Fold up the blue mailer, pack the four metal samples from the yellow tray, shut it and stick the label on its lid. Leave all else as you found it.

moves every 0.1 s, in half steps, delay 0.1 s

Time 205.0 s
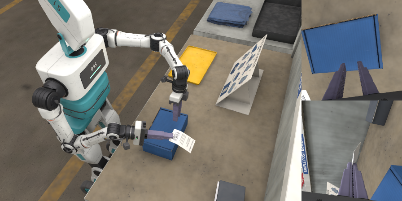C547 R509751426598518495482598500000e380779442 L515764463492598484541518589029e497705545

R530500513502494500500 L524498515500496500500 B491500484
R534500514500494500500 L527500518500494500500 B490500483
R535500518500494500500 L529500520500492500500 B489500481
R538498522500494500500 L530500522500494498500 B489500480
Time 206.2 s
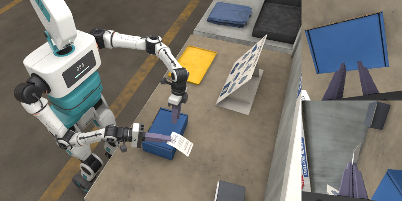C547 R507751423598518494482598501000e375772445 L514764460492598484543518588029e491705540

R548498530500492500500 L539500532500490500500 B487501477
R550500529500492500500 L539500532500490500500 B488500478
R548502528500490500500 L536502530500492500500 B488500478
R546500528500490500500 L534500531500492498500e507494521 B488500479
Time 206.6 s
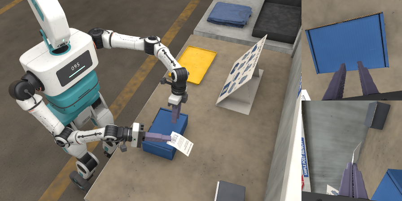C547 R507751423598518494482598501000e373768445 L514764460491598484543518588029e489705539

R544498529500492500500 L534500529500492498500e505494521 B488500480
R542500529500492500500 L534500529500492500500e504496518 B489500481
R541500527500492500500 L531500527500492500500 B490500483
R539502526500492500500 L529500528500492500500 B491500484
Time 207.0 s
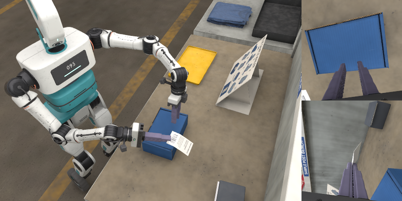C547 R507751424598518494482598501000e372764446 L514764461492598484543518589029e488704540

R535500525500494500500 L527500526500492500500 B492500486
R530500524500494500500e524486505 L523500525500494500500 B493501487
R527498520500494500500 L520500522500494500500 B494500489
R525500519500494500500 L517500521500494500500 B495500491
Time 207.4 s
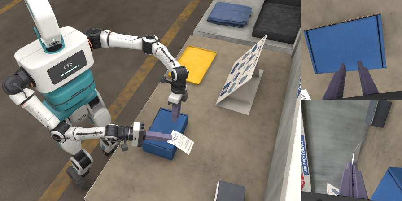C547 R508751425598517495483598501000e372760448 L515764462492598483542518589029e487704541

R520500516500496500500 L514500517 B496500493
R516500515500496500500 L512500516500498500500 B497500495
R512500514 L510502514500496500500 B498500497
R509500510500498500500 L507500511
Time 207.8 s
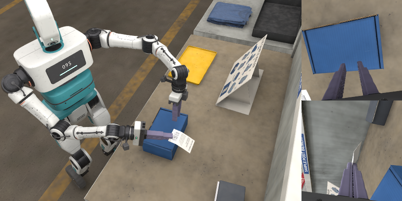C547 R509751427598517496483599500000e372758448 L515764464492598483541518590029e487705543

R506502509 L504500507
R503500505 L503500505502498500500
R501500506 L501500506
R501500504 L500500502500500500500
